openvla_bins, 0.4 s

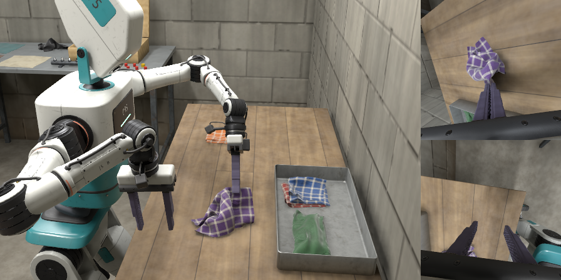R -137 209 1253, 8 85 53, -99 2 12, 66. L 81 155 1574, 1 99 -11, 9 11 99, 2. Base. Camera 876, 0 -91 -41

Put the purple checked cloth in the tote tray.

128 128 128 128 128 128 131 131 142 164 131 128 129 8 128 128 128
